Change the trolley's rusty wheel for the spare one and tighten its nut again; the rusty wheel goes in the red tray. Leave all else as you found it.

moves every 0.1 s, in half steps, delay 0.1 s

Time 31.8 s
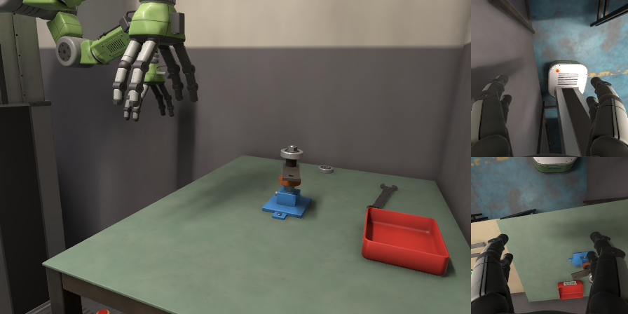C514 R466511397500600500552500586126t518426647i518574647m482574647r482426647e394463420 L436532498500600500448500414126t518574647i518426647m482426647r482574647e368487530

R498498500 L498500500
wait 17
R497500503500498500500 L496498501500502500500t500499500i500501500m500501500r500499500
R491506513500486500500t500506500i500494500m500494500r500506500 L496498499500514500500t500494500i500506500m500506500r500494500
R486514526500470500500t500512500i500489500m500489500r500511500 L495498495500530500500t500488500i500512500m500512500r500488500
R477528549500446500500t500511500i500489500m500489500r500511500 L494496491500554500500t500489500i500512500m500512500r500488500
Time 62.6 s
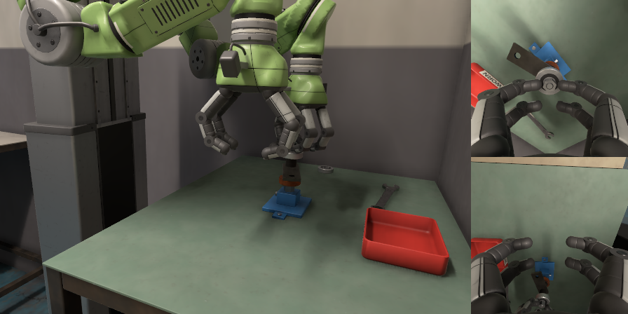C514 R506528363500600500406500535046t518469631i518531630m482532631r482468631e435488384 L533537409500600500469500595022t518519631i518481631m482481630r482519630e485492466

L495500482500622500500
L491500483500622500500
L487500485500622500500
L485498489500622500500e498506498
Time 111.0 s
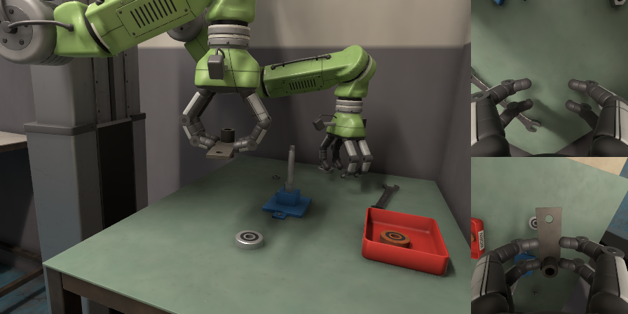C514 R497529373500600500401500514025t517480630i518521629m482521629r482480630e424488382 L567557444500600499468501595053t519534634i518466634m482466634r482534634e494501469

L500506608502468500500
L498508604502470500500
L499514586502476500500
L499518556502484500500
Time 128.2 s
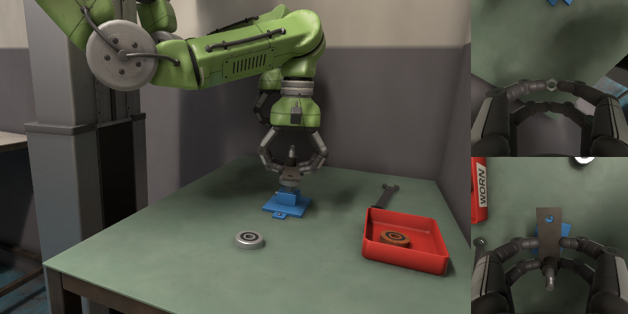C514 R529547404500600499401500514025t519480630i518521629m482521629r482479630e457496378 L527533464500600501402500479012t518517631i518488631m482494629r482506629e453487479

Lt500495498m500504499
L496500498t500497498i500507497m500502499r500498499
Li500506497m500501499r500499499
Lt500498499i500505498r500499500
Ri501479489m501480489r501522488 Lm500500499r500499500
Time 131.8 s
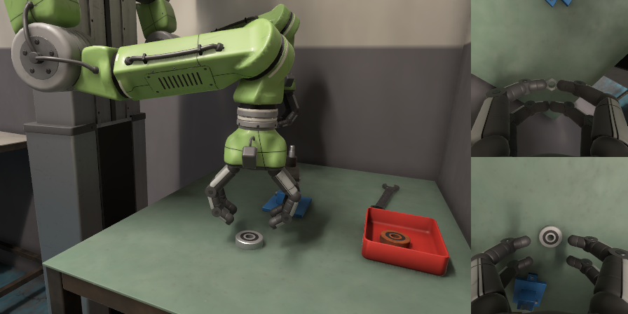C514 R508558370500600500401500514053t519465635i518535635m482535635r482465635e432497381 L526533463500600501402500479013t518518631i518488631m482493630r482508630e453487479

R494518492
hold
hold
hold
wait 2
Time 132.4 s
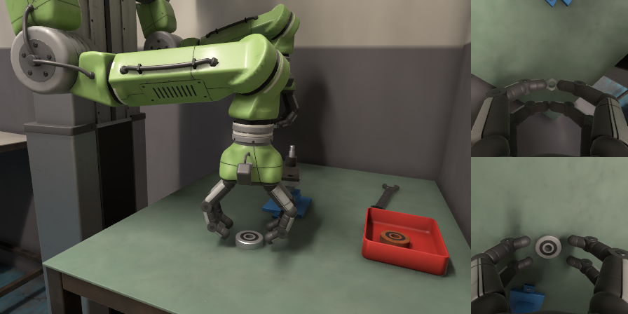C514 R507562368500600500401500514053t519465635i518535635m482535635r482465635e431498382 L526533463500600501402500479013t518518631i518488631m482493630r482508630e453487479

hold
R502498500
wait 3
R502510500t500504496i500496496m500496496r500505496
R502518500t500510496i500490496m500490496r500510496
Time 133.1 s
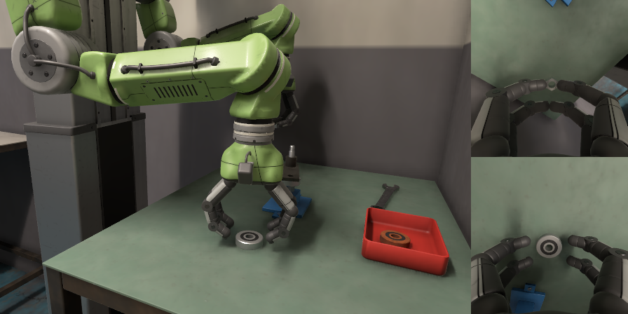C514 R507561368500600500401500514053t519465635i518535635m482535635r482465635e432498382 L526533463500600501402500479013t518518631i518488631m482493630r482508630e453487479

R502522500t500511497i500489497m500489497r500512497
R502520500i500490499m500490499r500510499
R500512500i500494499m500494499r500506499
Rt500505500i500495500m500495500r500505500
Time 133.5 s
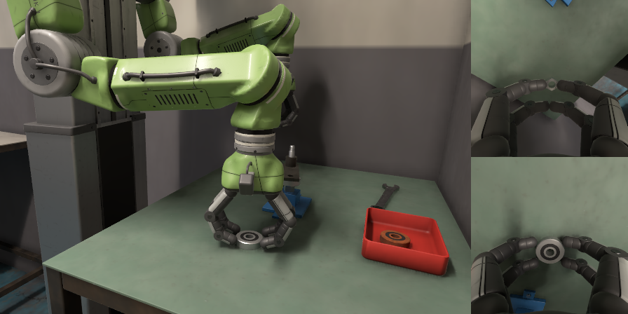C514 R508566368500600500401500514032t519476631i518524631m482524631r482476631e432499382 L526533463500600501402500479013t518518631i518488631m482493630r482508630e453487479

Rt500507497i500495497m500495497r500505497
Rt500514493i500485491m500484491r500516491
Rt499518489i500477485m500476484r500523485
R500500500t499514493i500481490m500481490r500517491
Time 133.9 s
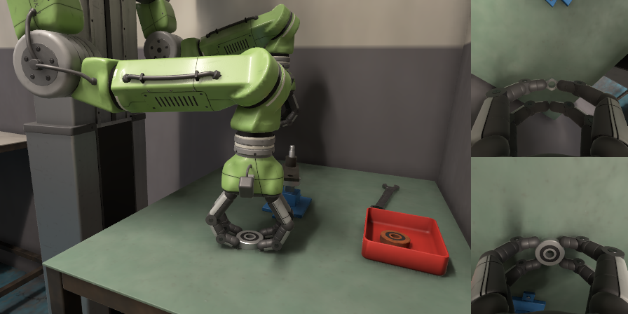C514 R508566368500600500401500514027t519479631i518522630m482522631r482479630e432500382 L526533463500600501402500479013t518518631i518488631m482493630r482508630e453487479

Rt499512493i500483491m500483491r500515492
Rt500512494i500484492m500484492r500514493
Rt500511494i500485493m500485493r500512494
R500498500502500502500i500486493m500486493
R500484502t500510495i500487494m500487494r500511495
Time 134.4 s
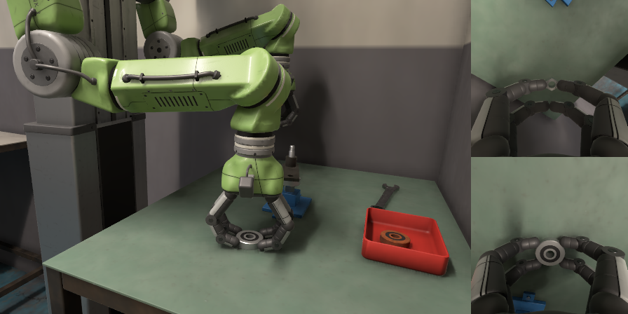C514 R508566368500600500401500514027t518479631i518522630m482522631r482480630e432500382 L526533463500600501402500479013t518518631i518488631m482493630r482508630e453487479

R504464504500500500500r500510496
R511438521t500509495i500488494
R520416537
R524410545t500510494i500487493m500486493r500511494
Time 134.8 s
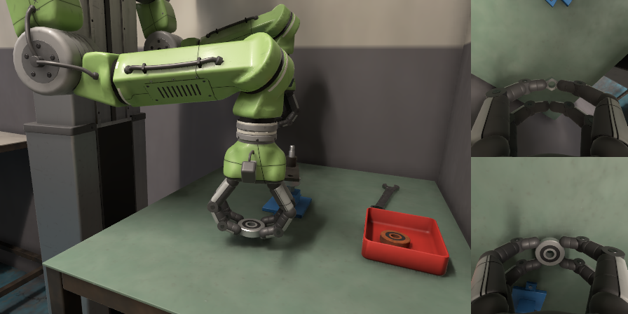C514 R509559370500600500401500514027t518479632i518522630m482522631r482480630e433498381 L527533463500600501402500479013t518518631i518488631m482493630r482508630e453487479

R525416547t500511494i500485493m500485493r500512494
R525434549t500511493i500485492m500485492
R527448552 L500500500
R535452562
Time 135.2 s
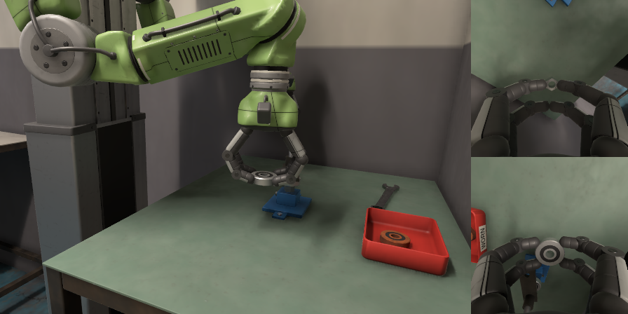C514 R514542380500600500401500514027t518479631i518522630m482522631r482480630e438495377 L526533463500600501402500479013t518518631i518488631m482493630r482508630e453487479

R542450574502502500500i500486493
R538456572
R533468562
R533484560e545488511
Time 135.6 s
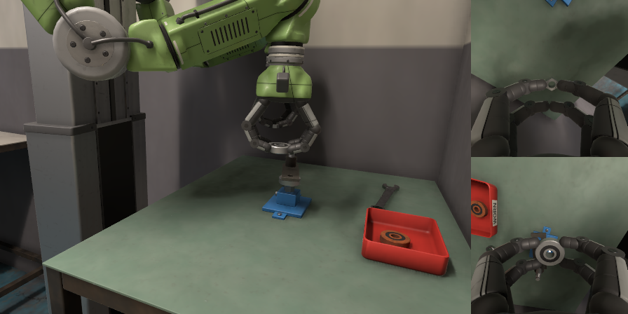C514 R521532394500600500401500515027t518479631i518522630m482522631r482479630e450492376 L527533463500600501402500479013t518518631i518488631m482493630r482508630e453487479

R533496560e545490515 Le502508498
R525506547
R516512533500502500500
R509510517
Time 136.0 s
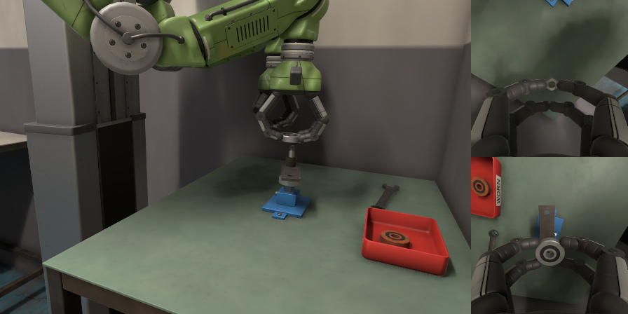C514 R528532406499600500401499515027t518479631i518522630m482522631r482479630e461491380 L527533464500600501402500479013t518518631i518488631m482493630r482508630e453488479

R504506508
hold
hold
hold
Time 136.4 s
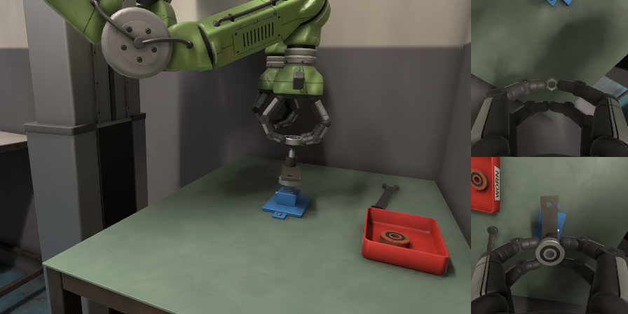C514 R529533408499600500401499516027t518479631i518522630m482522631r482479630e461491380 L527533463500600501402500479013t518518631i518488631m482493630r482508630e453488479

hold
hold
R498502500
R498506500
R498510500
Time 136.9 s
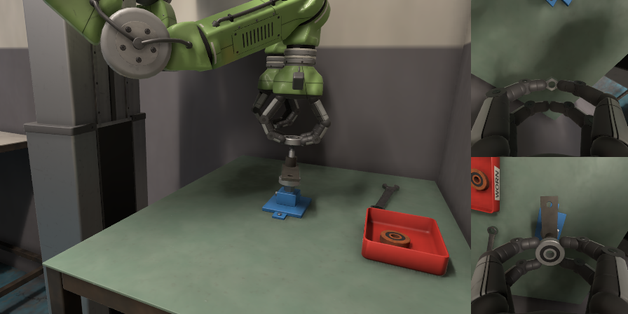C514 R529533408499600500401499516027t518479631i518522630m482522631r482479630e461492380 L527533463500600501402500479013t518518631i518488631m482493630r482508630e453488479

R500510498500500498500i499486493m499486493r499511495
R500510498
R500510500
R500510500
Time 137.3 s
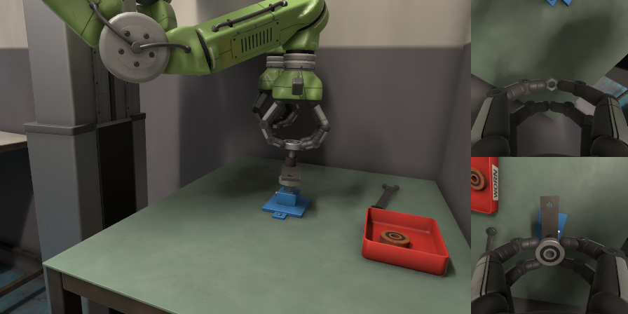C514 R529536408500600500401500516027t518479631i518522630m482522631r482479630e461493380 L527533463500600501402500479013t518518631i518488631m482493630r482508630e453488479

R498510500
R498510500
R498512500
R498510500
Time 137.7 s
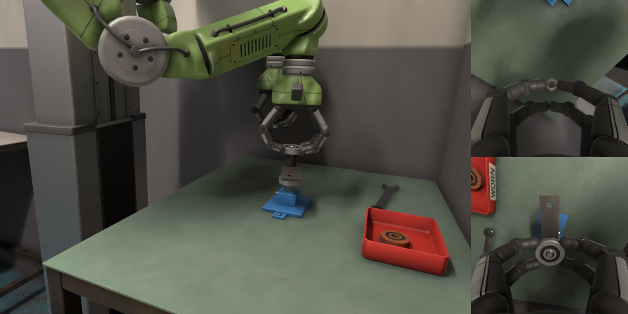C514 R529538408500600500401500516027t518479631i518522630m482522631r482479630e460494380 L527533463500600501402500479013t518518631i518488631m482493630r482508630e453488479

R500506500
hold
hold
R498498500i499487493m499486493r499511495
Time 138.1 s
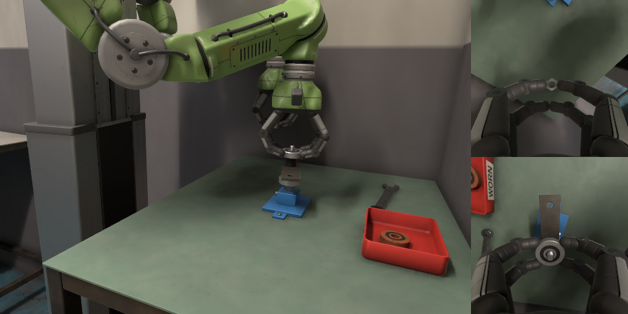C514 R529539408500600500401500516027t518479631i518522630m482522631r482479630e460495380 L527533463500600501402500479013t518518631i518488631m482493630r482508630e453488479

Rt500505497i500493497m500493497r500505498
Rt500499500i500499500m500499500r500500501
Ri500501500m500501500r500499500
Rt500498500i500502500m500502500r500498500
Rt500498500i500503500m500503500r500497499
Rt500496500i500504500m500504500r500496500
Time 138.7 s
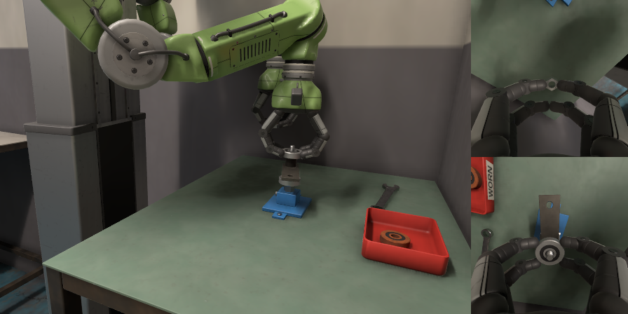C514 R529539408500600500401500516029t518478631i518523631m482523631r482478631e460495380 L527533463500600501402500479013t518518631i518488631m482493630r482508630e453488479

Rt500492500i500508500m500508500r500492500
Ri500506500m500506500
hold
Rt500498499
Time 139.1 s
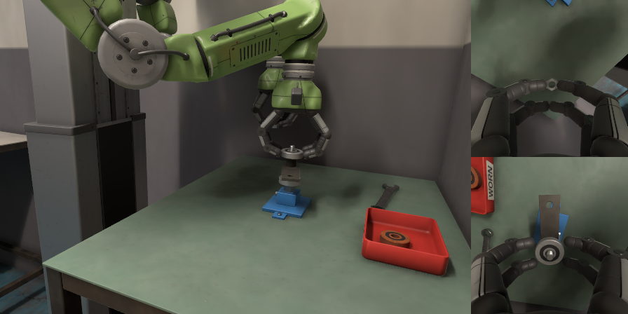C514 R529539408500600500401500516044t518470631i518530631m482530631r482471630e460495380 L527533463500600501402500479013t518518631i518488631m482493630r482508630e453488479

Rr500499500
Rr500499500
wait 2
R498490500 L499500490
R498474500 L499500476
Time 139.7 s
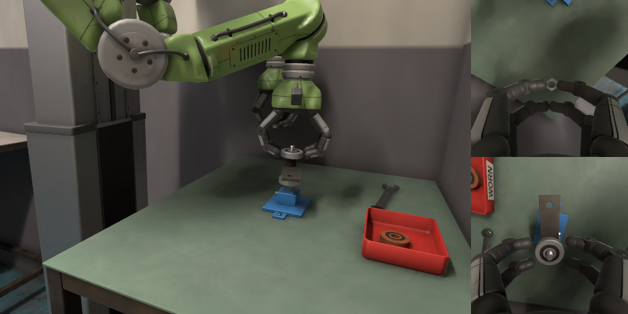C514 R529539408500600500401500516046t518469630i518531631m482531631r482469630e460495380 L527533463500600501402500479013t518518631i518488631m482493630r482508630e453488479

R500462494 L501500450
R501460482500504500500 L502498422e541504520
R504470458502510500500 L503498402
R508488428500516500500 L504498394
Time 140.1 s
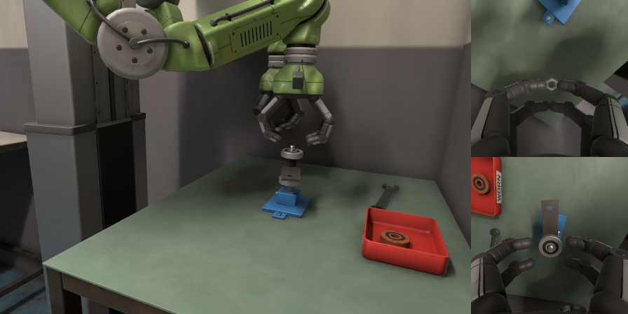C514 R530532405501600500402501518046t518469630i518531631m482531631r482469630e460492380 L527533451500600501402500479013t518518631i518488631m482493630r482508630e458488483

R511512406500520500500 L502500390
R512530396500522500500 L502498388
R510542396498522500500 L504498392
R510548398498522500500 L504498396
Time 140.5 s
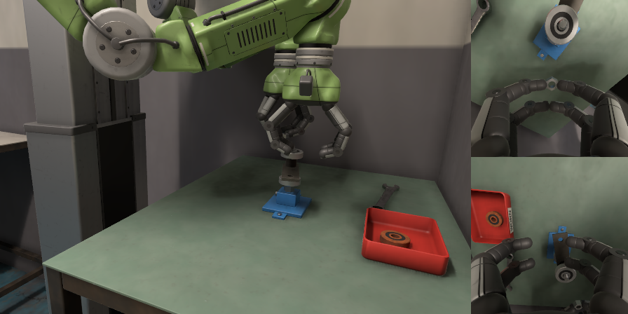C514 R532535386500600501405500532046t518469630i518531631m482531631r482469630e458492378 L528533428500600502402500479013t518518631i518488631m482493630r482508630e472487480

R510550400498522500500 L503498418
R512550400498522500500 L501498446
R509550404498520500500 L500498472
R509548406498520498500 L499498486
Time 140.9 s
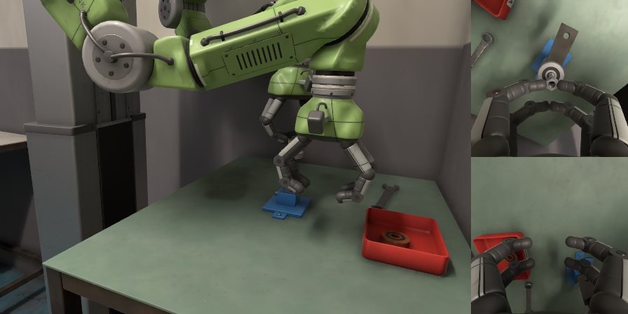C514 R534546365500600501411499546046t518469630i518531631m482531631r482469630e459496377 L528533413500600502402500479013t518518631i518488631m482493630r482508630e481486472

R508538422498518498500 Le504506496
R505526446498512498500
R502514472498506500500 L500500502498500500500
R501504490
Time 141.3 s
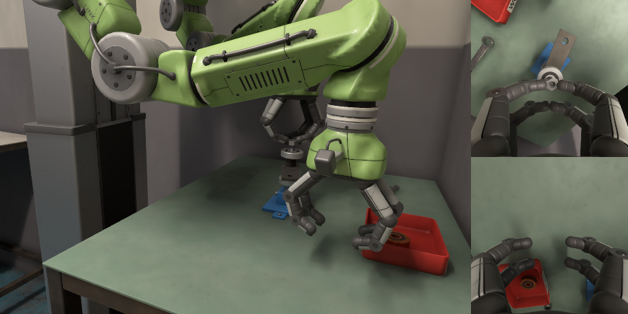C514 R536553350500600501417500556046t518469630i518531631m482531631r482469630e464500375 L529533412500600501402500479013t518518631i518488631m482493630r482508630e482487470

L498500502
hold
hold
hold
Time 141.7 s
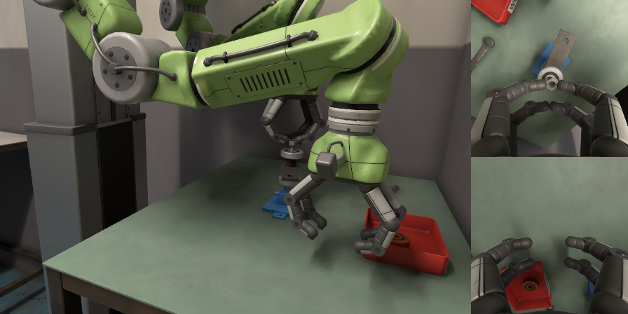C514 R536554350500600501417500556046t518469630i518531631m482531631r482469630e464500375 L529533412500600500402500479013t518518631i518488631m482493630r482508630e482487471

hold
hold
R498498502 L498498504
hold
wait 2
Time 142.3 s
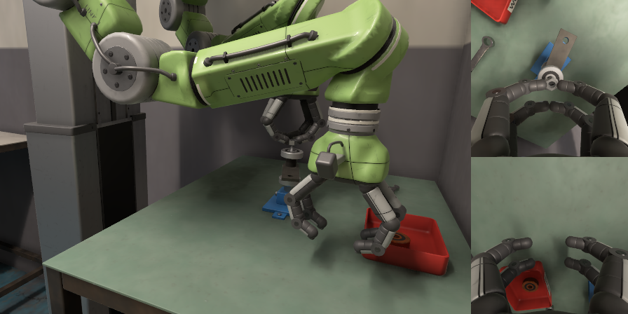C514 R536554350500600500417500556046t518469630i518531631m482531631r482469630e464500375 L529533412500600500402500479013t518518631i518488631m482493630r482508630e481487471

L498500502
L500502504
L500506506
L500508504
L500510504
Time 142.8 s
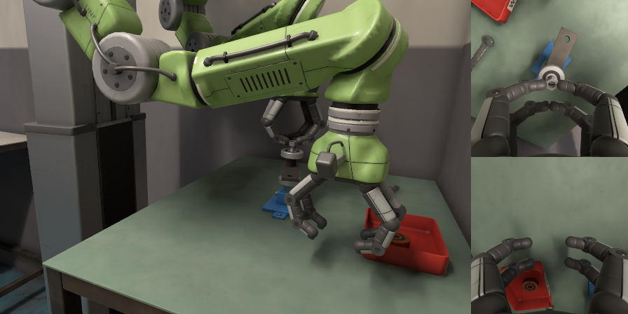C514 R536554350500600501417500556046t518469630i518531631m482531631r482469630e464500375 L529534413500600500402500479013t518518631i518488631m482493630r482508630e481487471

L500508502i501503499
L498504502t500497499i501503499
L498498502i501504499r500499500
Li501504498m500501499r500498499
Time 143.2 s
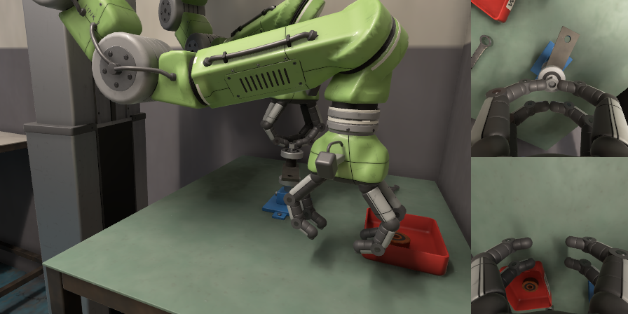C514 R536554350500600501417500556046t518469630i518531631m482531631r482469630e464500375 L529535413500600500402500479013t518518631i518488631m482493630r482508630e481488471

Li501504498
Lt500496498i501504498
Li501504498
hold
L500500502500506500500i501504499m500501500r500499500
L502500502500522500500t500497499i501504499
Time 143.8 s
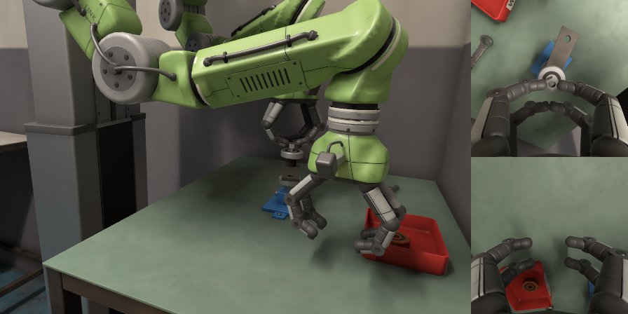C514 R536554350500600501417500556046t518469630i518531631m482531631r482469630e464500375 L529535413500600500402500480013t518517631i518489631m482493630r482507630e481488471

L506500502500546500500i501504499
L510500499500580500500i501504498r500500499
L514500495500606500500i501503498m500500501r500501500
Re500498500 L515500491500620500500t500498499i501503498e515526481
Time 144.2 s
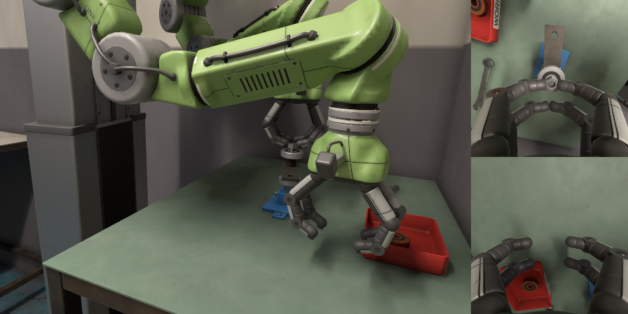C514 R536554350500600500417500556046t518469630i518531631m482531631r482469630e464500375 L531535412500600500405500532013t518517631i518488632m482493630r482508630e483490469

L511500489500624500500
L507500486500624500500m500500499
L503500484500624500500m500500499e511502485
L499500482500624500500r500499500e509498486
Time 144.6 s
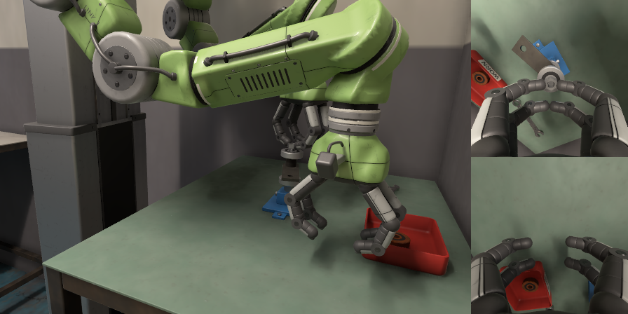C514 R536554350500600501417500556046t518469630i518531631m482531631r482469630e464500375 L534535409500600500466500594014t518517631i518487631m482493630r482508630e486494466

L495500484500624500500t500498499i501505498m500501500e507498488
L491500483500622500500t500497499i501506498r500498500e505500490
L487498485500622500500i501506498m500502499r500498499e502500494
Re502498500 L483500489500624500500t500498499i501506498m500501499r500499499e498506498
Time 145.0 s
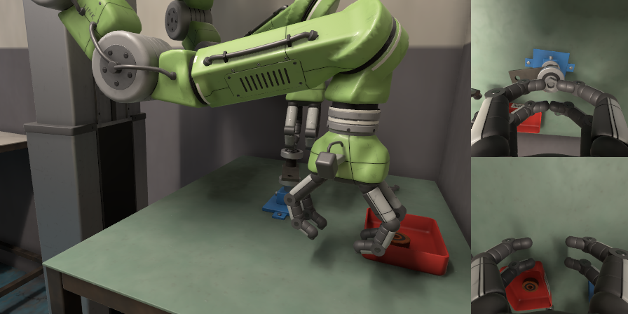C514 R536554350500600501417500556046t518469630i518531631m482531631r482469630e464500375 L533535405500600500541500591013t518517631i518487632m482493630r482507630e487493464

L480500493498624500500i501505498e496504502
L478500497498622500500i501505498e494500506
L478500501500622500500t500498499e492500508
L478500505500624500500i501504498m500499500r500500501e491502510
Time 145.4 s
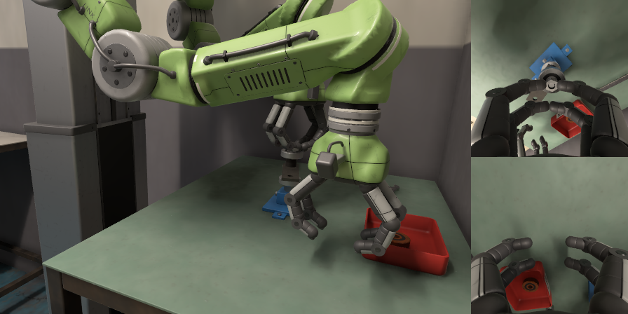C514 R536554350500600501417500556046t518469630i518531631m482531631r482469630e464499375 L530535403500600500597500525013t518517631i518488632m482493630r482507630e486494464

L479500509500624500500e489502511
L481500513500624500500e489500515
Re502506500 L483500517500622500500m500501500e487498517
L487500519500622500500r500500499e489498517
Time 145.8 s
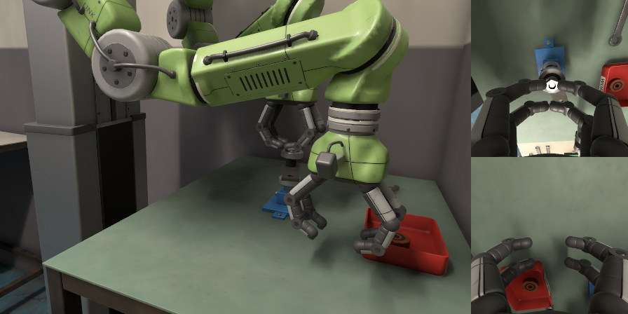C514 R536554350500600501417500556046t518469630i518531631m482531631r482469630e464499375 L526535405500600500573500432014t518518631i518488631m482492630r482508631e484494467

L491500520500618500500i501504498e489502515
Re502498500 L493500518498598500500e493510512
L497500516500572500500r500499500
L497500510500540500500i501504498m500501499
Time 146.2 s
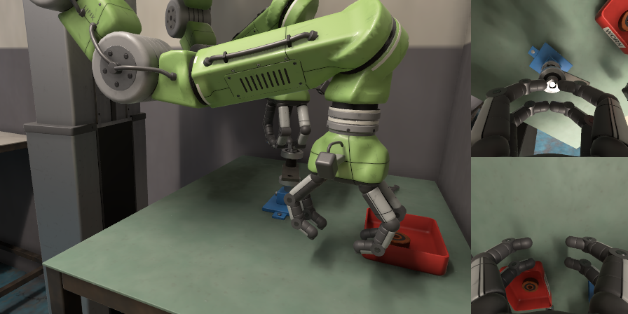C514 R536554350500600501417500556046t518469630i518531631m482531631r482469630e464500375 L525536408500600499516500401013t518518632i518489631m482493630r482508630e483495469

Lt500496498i501504498r500498499
Li501504498
Li501504498r500499499
Lt500497499i501502499
L498500502t500499500i500501500
L498500500500496500500t500501500i500499500m500499500r500501500
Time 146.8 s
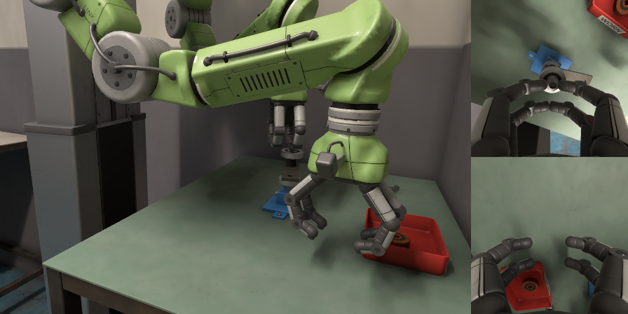C514 R536554350500600501417500556046t518469630i518531631m482531631r482469630e464500375 L525535409500600500504500400014t518519631i518489631m482493630r482507630e482496469

L496500498500494500500t500502500i500499500m500498500r500502500
L496500496500488500500t500502500i500498500m500497500r500503500
L498500494500468500500t500503499i500497499m500497500r500503500
L503498490500444500500t500504499i500492499m500492500r500508500
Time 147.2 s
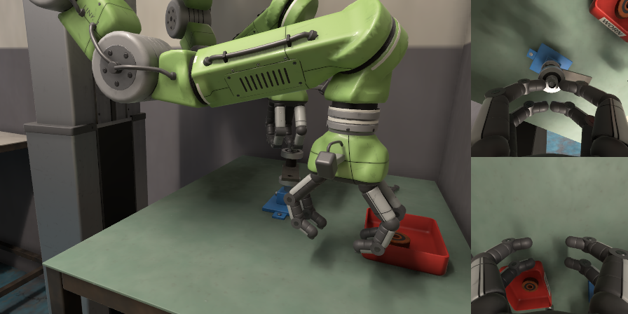C514 R536554350500600500417500556046t518469630i518531631m482531631r482469630e464500375 L524536408500600500511500401018t518521632i518487632m482491630r482509630e483495469

L505498488500414500500t500501499i500493499m500491500r500509500
L507498486500392500500t500497500i500496500m500492501r500508501
L509500486500382500500
L513498491500380498500t500497500
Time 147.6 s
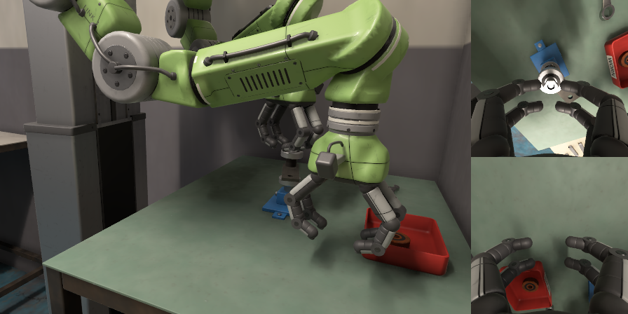C514 R536554350500600501417500556046t518469630i518531631m482531631r482469630e464500375 L526536405499600500576501435024t518520631i518481631m482482630r482518630e484491466

L514498495500378498500
L516498499498380498500e506484494
L516500501498380500500e504488496
L516498505500380500500
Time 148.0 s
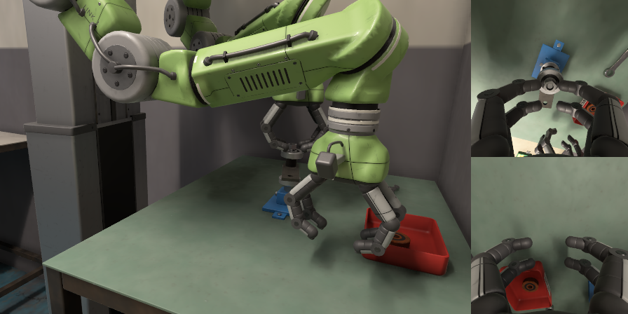C514 R536554350500600500417500556046t518469630i518531631m482531631r482469630e464500375 L529536404500600500600500506022t518519631i518481631m482481630r482519631e485487466

L516498509500380500500e504488498
L513500513500380498500e500496502
Re500506500 L509498515500380498500e500500504
L507498518500380500500e498498506
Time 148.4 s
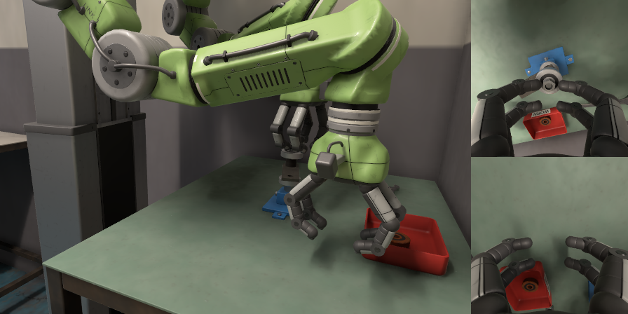C514 R536554350500600501417500556046t518469630i518531631m482531631r482469630e464499375 L533536406501600500550500587022t518519631i518481631m482481630r482519631e486485466

L503500520500380500500e496500508
L499500520500380500500e493502510
L495500520500380500500e491504512
L491500520500380500500e489502513
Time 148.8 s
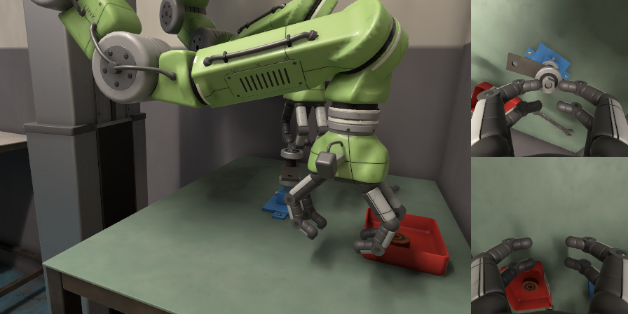C514 R536554350500600501417500556046t518469630i518531631m482531631r482469630e464500375 L534536409500600500477500597023t518519631i518481631m482481630r482519631e485485467

L487498515500378500500e489500511
L485498513500380500500e489502511
Re500500500 L483498509500380500500e489506511
L480500507500380500500e491502510
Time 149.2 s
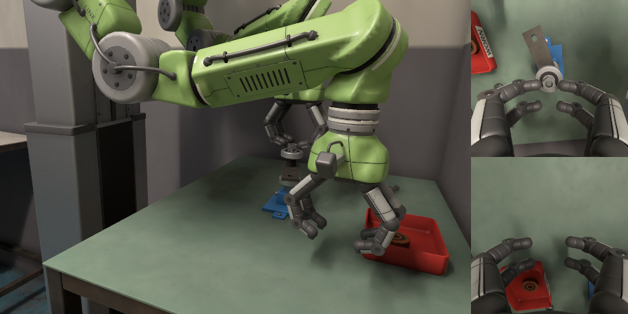C514 R536554350500600501417500556046t518469630i518531631m482531631r482469630e464500375 L531536412500600500411500545023t518519631i518481631m482481630r482519631e482486470

L480500503500380500500e491500510
L480500501500384500500e494500508
L484498497500402500500e496500504
L488498495500428500500e498496502
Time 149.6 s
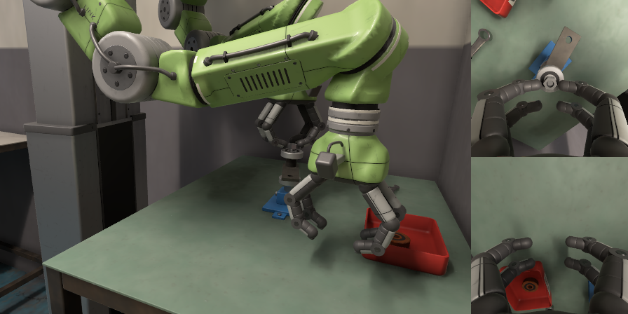C514 R536554350500600501417500556046t518469630i518531631m482531631r482469630e464500375 L527536413500600500407500463023t518519631i518481631m482481630r482519631e481486472

L492500498500462500500e500496500
hold
L498500502500498500500
hold
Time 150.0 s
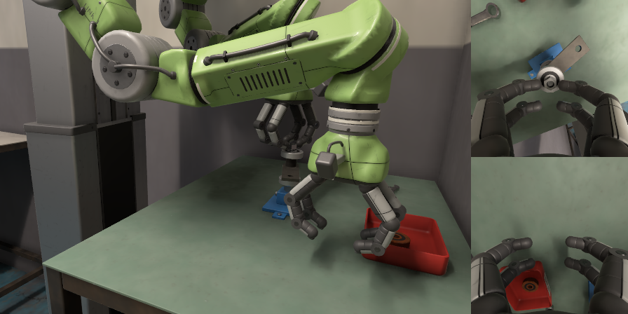C514 R536554350500600500417500556046t518469630i518531631m482531631r482469630e464499375 L526536412500600500418500442023t518519631i518481631m482481630r482519631e480485472

hold
Lt500499500i500501500r500499500
L498498500500502500500t500495500i500505500m500505500r500495500
L500498502500508500500t500495500
L502498502500524500500t500496500i500505500m500505500r500495500
L506500504500544500500t500499498i500503498m500502498r500498498
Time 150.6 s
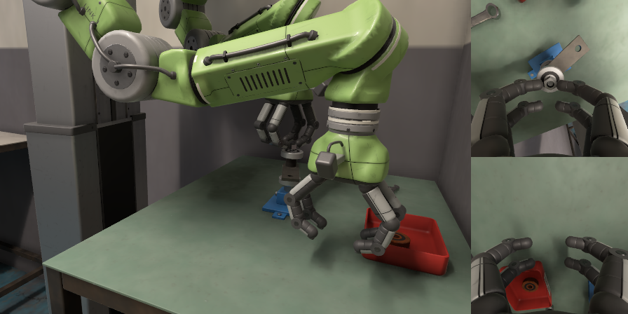C514 R536554350500600501417500556046t518469630i518531631m482531631r482469630e464499375 L527536412500600500416500445015t518516631i518485631m482485631r482515631e480486472

L512500507500574500500t500494495i500511493m500510494r500490494
Re500498500 L516500505500602500500t500488492i500519487m500517488r500482488e509524490
L518498501500618500500t500485491i500521485m500519487r500481487
L518498497500622500500t500485492i500522487m500514493r500486493
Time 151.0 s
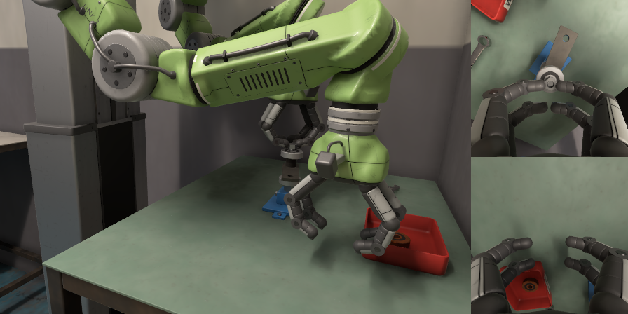C514 R536554350500600500417500556046t518469630i518531631m482531631r482469630e464499375 L529536413500600501400500491013t518515630i518486629m482493625r482507626e481488471

L516498493500622500500t500486493i500520489m500511496r500489495
L513498489498620500500t500488494i500517491m500508497r500491496
L511500487498622500500t500491495i500514493m500505498r500495497
L507500482500622500500t500494497i500511495m500502500r500498499
